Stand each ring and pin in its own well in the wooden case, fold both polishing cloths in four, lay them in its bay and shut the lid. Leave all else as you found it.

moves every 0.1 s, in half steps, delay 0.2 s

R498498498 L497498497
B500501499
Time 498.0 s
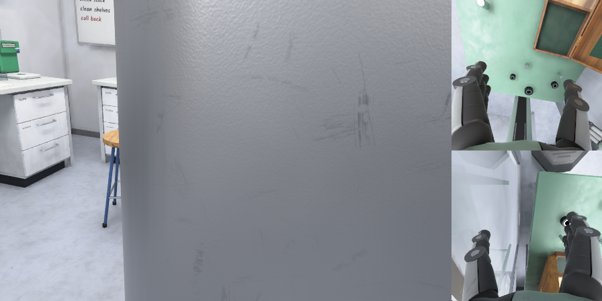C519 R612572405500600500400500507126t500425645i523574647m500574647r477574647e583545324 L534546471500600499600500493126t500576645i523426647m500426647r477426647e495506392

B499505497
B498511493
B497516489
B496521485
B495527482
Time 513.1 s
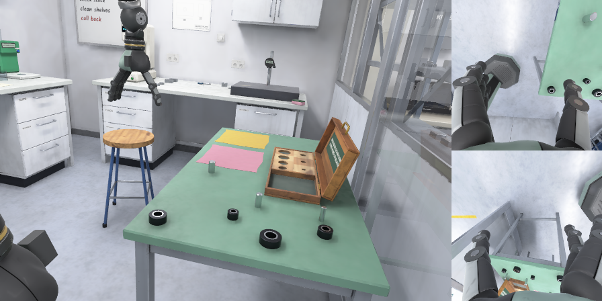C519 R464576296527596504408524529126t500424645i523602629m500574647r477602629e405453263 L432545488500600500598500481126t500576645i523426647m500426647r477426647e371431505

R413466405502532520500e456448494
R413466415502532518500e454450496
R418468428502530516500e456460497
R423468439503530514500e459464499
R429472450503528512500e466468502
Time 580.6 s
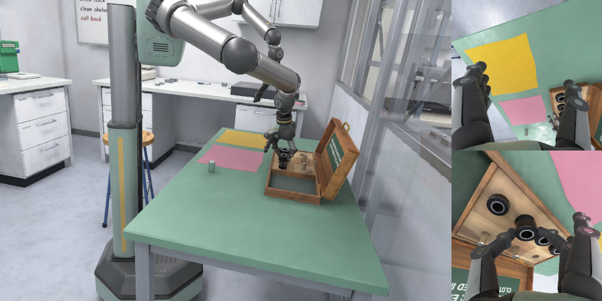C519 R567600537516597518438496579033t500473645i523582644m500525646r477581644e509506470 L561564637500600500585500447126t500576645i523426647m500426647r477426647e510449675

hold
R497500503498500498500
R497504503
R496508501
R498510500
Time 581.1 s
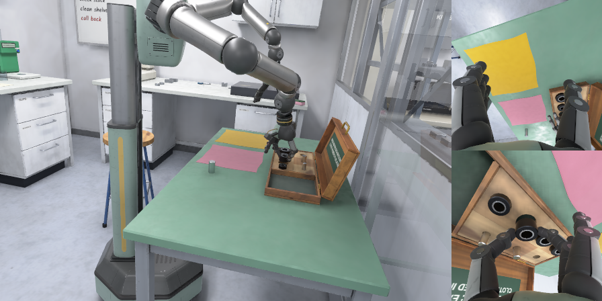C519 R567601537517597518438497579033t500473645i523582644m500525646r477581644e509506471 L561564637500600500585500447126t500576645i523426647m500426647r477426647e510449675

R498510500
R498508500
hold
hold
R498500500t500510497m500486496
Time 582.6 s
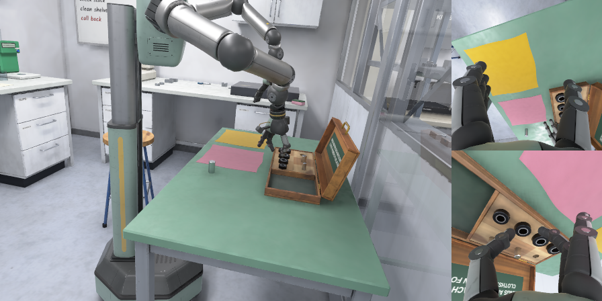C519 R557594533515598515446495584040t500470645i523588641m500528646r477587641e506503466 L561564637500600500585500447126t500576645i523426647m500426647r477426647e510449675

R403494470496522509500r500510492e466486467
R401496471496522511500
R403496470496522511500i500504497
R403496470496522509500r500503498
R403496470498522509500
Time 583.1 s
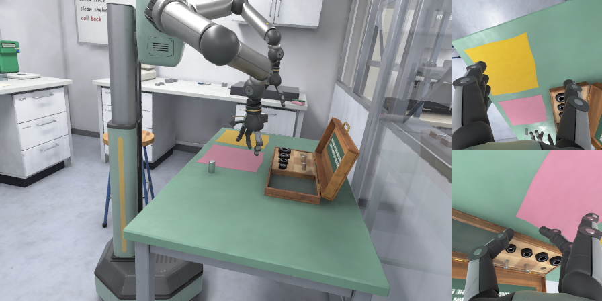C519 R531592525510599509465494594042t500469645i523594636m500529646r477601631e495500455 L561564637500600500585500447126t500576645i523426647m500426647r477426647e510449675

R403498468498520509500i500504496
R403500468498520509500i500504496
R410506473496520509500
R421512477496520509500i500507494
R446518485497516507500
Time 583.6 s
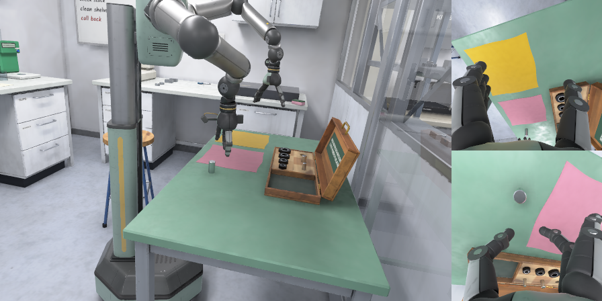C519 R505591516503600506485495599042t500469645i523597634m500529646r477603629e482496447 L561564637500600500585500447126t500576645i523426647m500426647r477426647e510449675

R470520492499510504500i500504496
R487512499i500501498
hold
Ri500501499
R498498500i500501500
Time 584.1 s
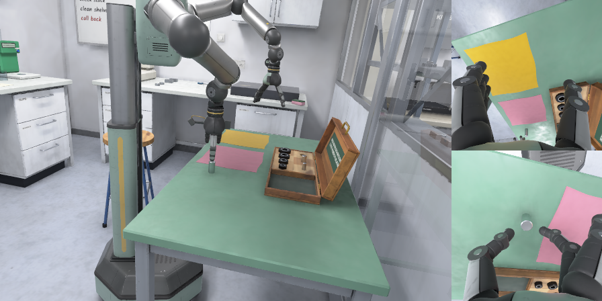C519 R495596513500600504496496600042t500469645i523601630m500529646r477603629e477496444 L561564637500600500585500447126t500576645i523426647m500426647r477426647e510449675

Ri500500501
R498502500t500501500i500500501m500499500
R498516502
R498530502498500498500t500505500i500498501m500492499r500498502
R498532502t500502500i500501499m500498500r500499500
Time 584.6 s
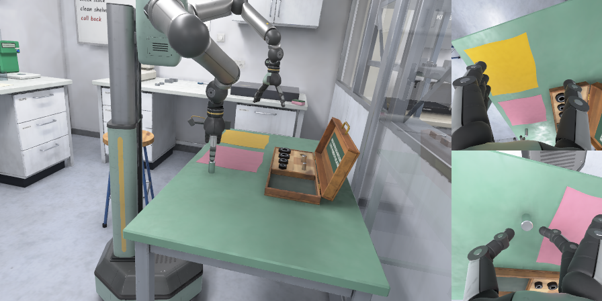C519 R495596513500600504495496600042t500469645i523602629m500529646r477603629e477496444 L561564637500600500585500447126t500576645i523426647m500426647r477426647e510449675

R498528502t500503500i500501499m500496500
R498518502t500507499i500500499m500491498r500498502
Rt500502501i500503497m500498501r500503497
Rt500504501m500497501
Rt500506500m500498501
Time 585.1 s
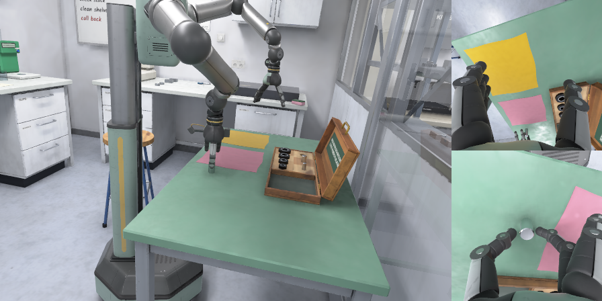C519 R495603513500600503495497600029t500475644i523598633m500521645r477598633e478500446 L561564637500600500585500447126t500576645i523426647m500426647r477426647e510449675

Rt500505500m500496500
Rt500505500m500495500
Rt500505500m500501500
Rt500504499i500503497m500494498r500503497
Rt500507497i500499500m500487495r500499500
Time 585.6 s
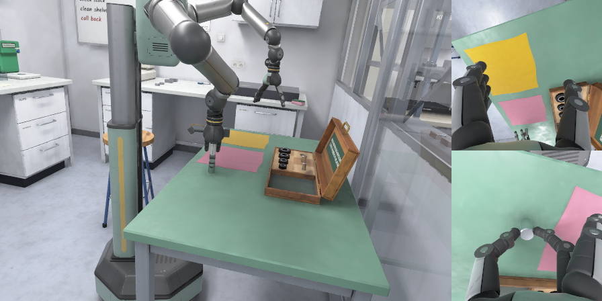C519 R495603513500600503495497600022t500479645i523599632m500519647r477599632e478500446 L561564637500600500585500447126t500576645i523426647m500426647r477426647e510449675

Rt500510496i500496503m500481493r500496503
R498496502t500510496i500495504r500495504
R500476502t500512496i500496503m500482493r500496503
R508452507i500497502m500482493r500497502e512480497
R524436515500502500500t500512495m500481493
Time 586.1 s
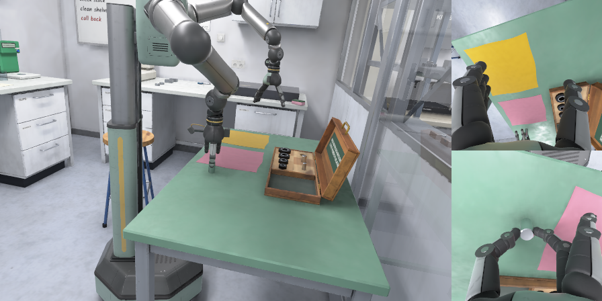C519 R495603513500600503495497600019t500481645i523592638m500518646r477592638e478500446 L561564637500600500585500447126t500576645i523426647m500426647r477426647e510449675

R545434527t500513495
R568446540500502500500i500501499r500501499
R585466549m500481492e584496547
R591482551500502500500e592482555
R594492553500504500500e592472562
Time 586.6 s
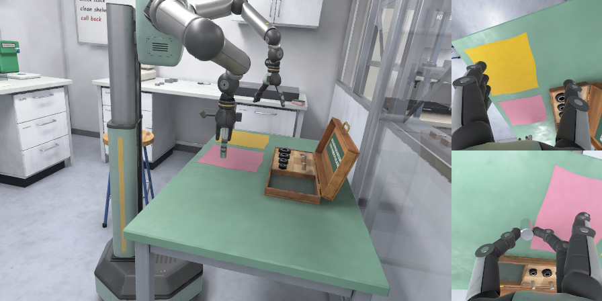C519 R507588519500600504497496600019t500481645i523586642m500518646r477586642e486497449 L561564637500600500585500447126t500576645i523426647m500426647r477426647e510449675

R591498551e584470565
R593498551500502500500e576472567
R591498551500502498500e569476571
R594498553500502498500
R593498551500502498500
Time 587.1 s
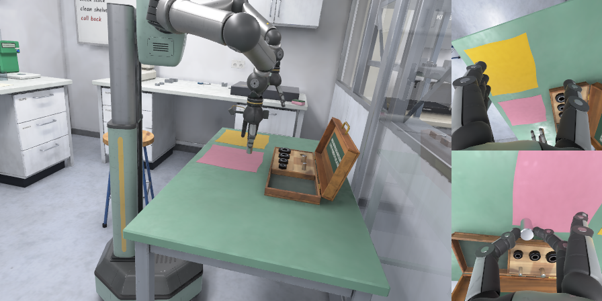C519 R533587533500600503499497600019t500481645i523584643m500518646r477584643e509491464 L561564637500600500585500447126t500576645i523426647m500426647r477426647e510449675

R593498551500504500500
R593498551
R594498553502502498500
R591498551500502498500e536496586
R591498549500502498500e536496598
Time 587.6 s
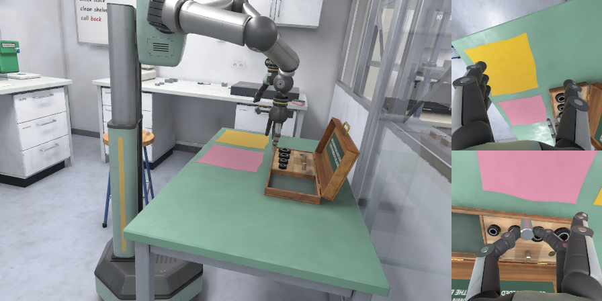C519 R560588547499600503502497600019t500481645i523584643m500518646r477584643e523490484 L561564637500600500585500447126t500576645i523426647m500426647r477426647e510449675

R593498551500502498500e531500610
R591504549e523506620
R579514544500504498500e516508628
R569522536500504498500e506514636
R551522526e494520620
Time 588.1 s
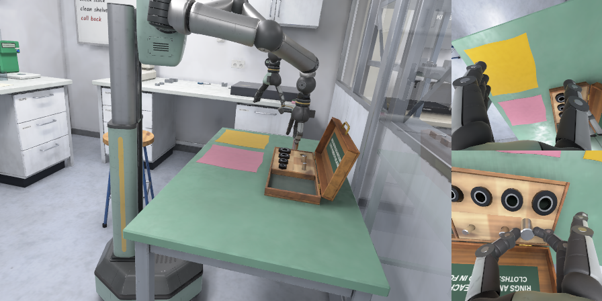C519 R585589560500600503503497600019t500481645i523584643m500518646r477584643e532490511 L561564637500600500585500447126t500576645i523426647m500426647r477426647e510449675

R528524514e488530593
R509516504
R500504498
R497498495
hold
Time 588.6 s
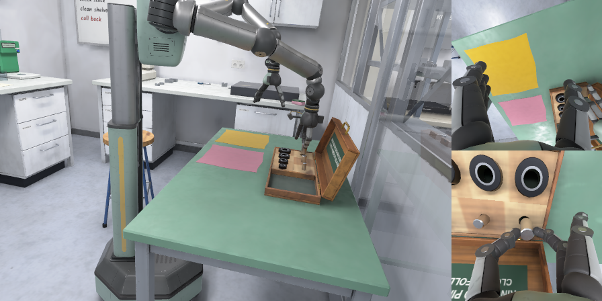C519 R596595566500600503505497600019t500481645i523584643m500518646r477584643e531494537 L561564637500600500585500447126t500576645i523426647m500426647r477426647e510449675

hold
hold
hold
R491496496
R489496494
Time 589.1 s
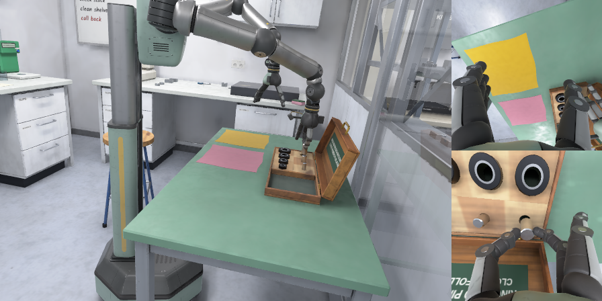C519 R596595566500600503505497600019t500481645i523584643m500518646r477584643e531495537 L561564637500600500585500447126t500576645i523426647m500426647r477426647e510449675

hold
R491496496
hold
hold
R493498497
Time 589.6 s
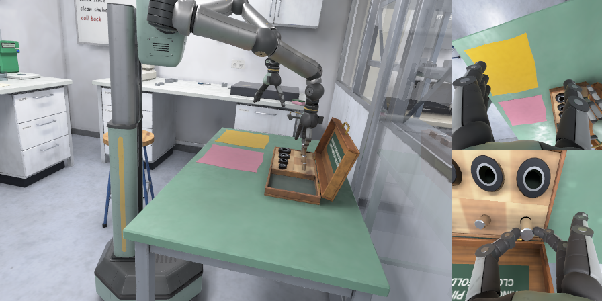C519 R595595565501600503505497600019t500481645i523584643m500518646r477584643e531494535 L561564637500600500585500447126t500576645i523426647m500426647r477426647e510449675

R491500498
R493502497
R496504499
R498506498
R497506497
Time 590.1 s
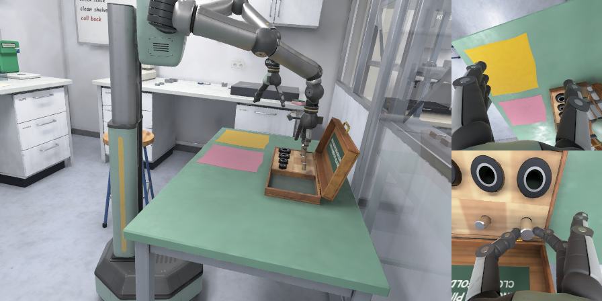C519 R595596565500600503505497600019t500481645i523584643m500518646r477584643e531494535 L561564637500600500585500447126t500576645i523426647m500426647r477426647e510449675

R496504499
R493504497
hold
hold
hold
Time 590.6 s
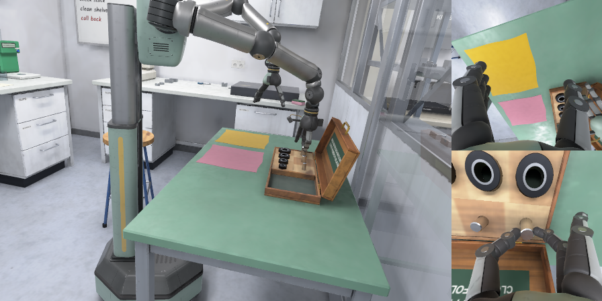C519 R595598565500600503505497600019t500481645i523584643m500518646r477584643e530497538 L561564637500600500585500447126t500576645i523426647m500426647r477426647e510449675

R493502497
R493506497
R494510499
R494508499t500509497i500503498m500485495r500503498
R493504497t500503499i500501499m500495498r500501499
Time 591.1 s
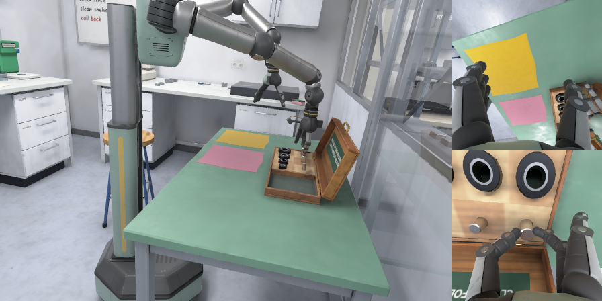C519 R595600565500600503505497600019t500481645i523584643m500518646r477584643e530498539 L561564637500600500585500447126t500576645i523426647m500426647r477426647e510449675

R493500497t500499500i500501500m500501500r500501500
hold
R493498497t500499500i500502499r500502499
R493480495t500499500m500501500
R491458496t500497500i500504498m500503500r500504498
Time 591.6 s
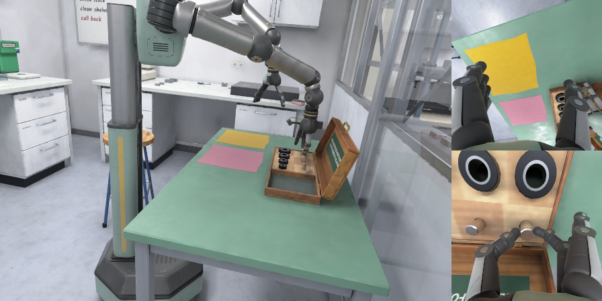C519 R596601565501600503505497600023t500479645i523584643m500520647r477584643e529500542 L561564637500600500585500447126t500576645i523426647m500426647r477426647e510449675

R485434495t500494500i500508495m500505500r500508495
R468422495t500495500i500507496r500507496
R445428492t500497500i500511492r500511492
R424448490i500507495m500501500r500507495
R416466492i500508494r500508494e495470423
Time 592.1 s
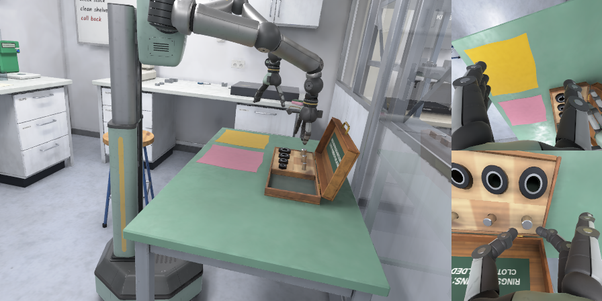C519 R592587565501600503505497600032t500474645i523590639m500524647r477590639e533490527 L561564637500600500585500447126t500576645i523426647m500426647r477426647e510449675

R419478494i500506495r500506495e496468444
R436486496i500505496r500505496e494478462
R454490496i500504496r500504496e497494478
R477494497e498498492
hold
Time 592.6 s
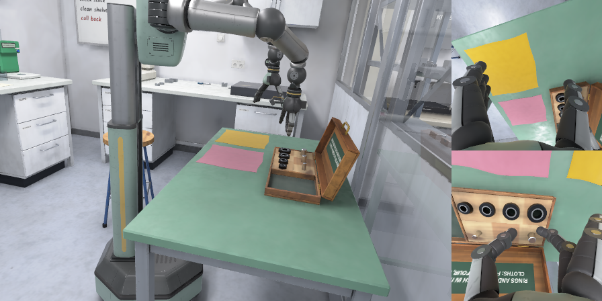C519 R573580563501600503505497600033t500474645i523600631m500525647r477600631e532482506 L561564637500600500585500447126t500576645i523426647m500426647r477426647e510449675

hold
R496500501
hold
Rt500493502i500496503m500507502r500496503
Rt500477505i500487510m500520504r500487510
Rt500460502i500478514m500537502r500478514
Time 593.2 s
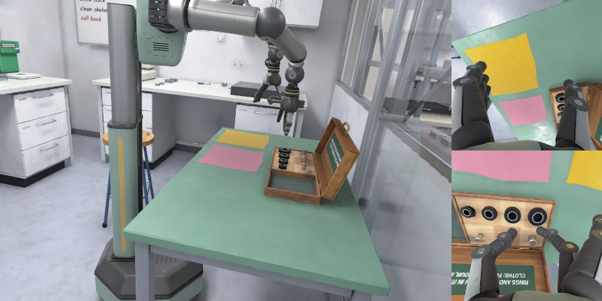C519 R571580562500600503505497600033t500474645i523602629m500525647r477602629e531481504 L561564637500600500585500447126t500576645i523426647m500426647r477426647e510449675

Rt500460499i500476514m500538499r500476514
Rt500468496m500527497
Rm500517496
Rt500491497
hold
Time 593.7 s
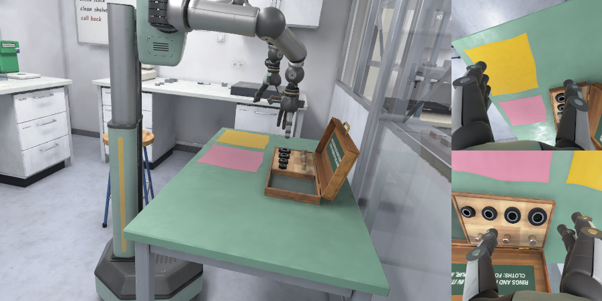C519 R571580562500600503505497600115t500433648i523578645m500566649r477578645e531481504 L561564637500600500585500447126t500576645i523426647m500426647r477426647e510449675

R496498499t500500499i500497501m500499500r500497501 L495500497t500498500i500502500m500502500r500502500
R487500495500492500500t500504499i500494500m500495500r500494500 L486506483500498500500t500495500i500505500m500505500r500505500e506518499
R475502487500484500500t500507499i500491500m500491500r500491500 L473516463500494500500t500492500i500508500m500508500r500508500e511536502
R460504478500476500500t500510500i500490500m500490500r500490500 L458526442500490500500t500490500i500510500m500510500r500510500e516554500
R451506474500470498500t500510500i500490500m500490500r500490500 L449532425500488500500t500490500i500511500m500511500r500511500e521550485
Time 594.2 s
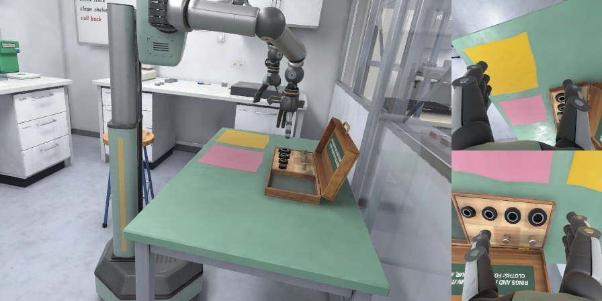C519 R570580562500600503502497600126t500427645i523572647m500571647r477572647e531481504 L560565636500600500585500447126t500573645i523428647m500428647r477428647e510450675

R446508471500466498500t500508500i500489500m500490500r500489500 L445536418500488500500t500491500i500511500m500511500r500511500
R444508469500464500500t500507500i500489500m500489500r500489500 L444536416500488500500t500493500i500511500m500511500r500511500
R444508469500464500500t500506500i500489500m500489500r500489500 L445538418500488500500t500494500i500511500m500511500r500511500
R444508471500464500500t500506500i500489500m500489500r500489500 L443538418500486500500t500494500i500511500m500511500r500511500
R445506473498466500500t500507499i500488500m500489499r500488500 L443536420500486500500t500493500i500511500m500511500r500511500
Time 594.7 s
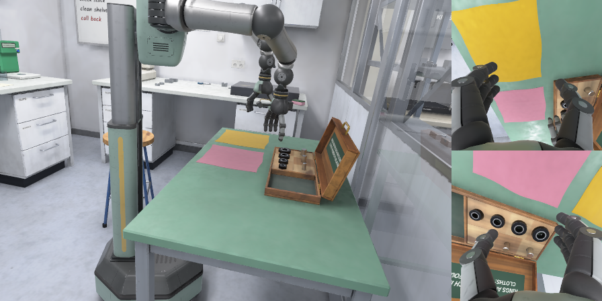C519 R558582555500600503475498597098t500440646i523555647m500555647r477555647e528481493 L547574617500600500590500457098t500560646i523445647m500445647r477445647e515461670

R443508474498466500500t500508499i500488500m500489500r500488500e488496474 L443536420500488498500t500492499i500511500m500511500r500511500
R443508474500464500500t500509499i500488500m500489500r500488500e488492474 L443538420500488498500t500491499i500512500m500512500r500512500
R443508472500464500500t500510500i500489500m500489500r500489500e486498472 L445542420498488500500t500490500i500511500m500511500r500511500
R444508471500466500500t500510500i500495500m500495500r500495500 L452550431498488500500t500490500i500505500m500505500r500505500
R445508473498466500500t500510500i500496500m500495500r500496500 L461558445500490500500t500490500i500504500m500504500r500504500
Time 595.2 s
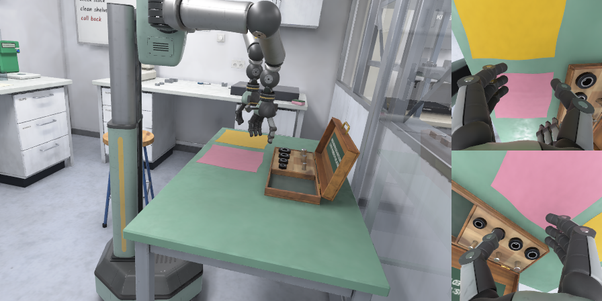C519 R543585548500600502444498583072t500449645i523538647m500539647r477538647e524480484 L533584594500600501595500468072t500551645i523461647m500461647r477461647e521472655

R445508473498464500500t500510500 L475554469t500490500
R445508473500464498500t500506500i500499500m500499500r500499500 L489540488t500490500
R443508474500464498500i500497500m500497500r500497500 L496522501t500498499i500503499m500503499r500503499
R443508474498466500500i500499500m500499500r500499500 L497506503t500499500i500501500m500501500r500501500
R443512476498466500500t500504500e487502478 Lt500497500
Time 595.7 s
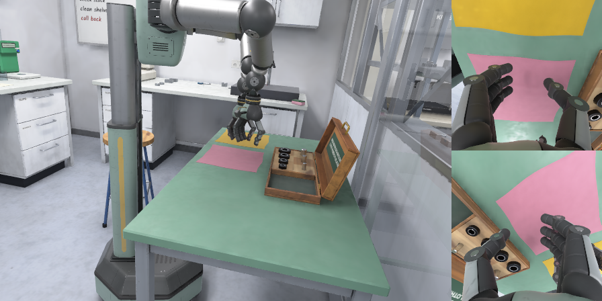C519 R528588540500600501420499560052t500462645i523532647m500531647r477532647e519480475 L524598582500600501597500475052t500538645i523468647m500468647r477468647e522484642

R447518475500466500500t500503500i500499500m500499500r500499500 Lt500497500i500501500m500501500r500501500e501494496
R456524479500470500500t500506499i500497499m500498499r500497499 Lt500494499i500503499m500503499r500503499
R464532484498474500500t500502500i500501500m500501500r500501500 Lt500498500i500500499m500500499r500500499
R475536491t500502500i500501500r500501500 Li500499500m500499500r500499500
R487534497500496500500
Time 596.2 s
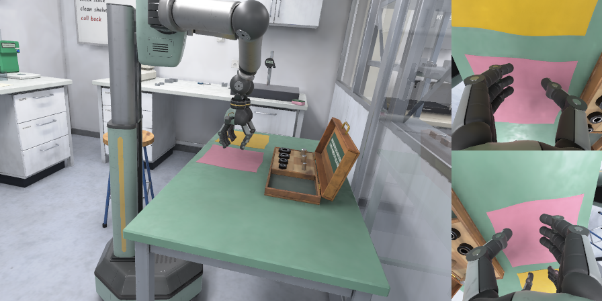C519 R514592533500600501405499532046t500466645i523530647m500530647r477530647e514483469 L524599582500600500597500474046t500534645i523470646m500470646r477470646e522484641

R494520499
R496506499
hold
hold
hold
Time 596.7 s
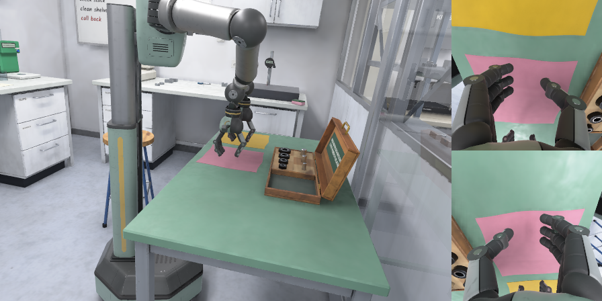C519 R511599531499600500403499525046t500468645i523531647m500531647r477531647e513487469 L524599582500600500597500474046t500533645i523469646m500469646r477469646e522484642

hold
R501498504 L498498502
R503498505 L499498504
R503498505
hold
hold
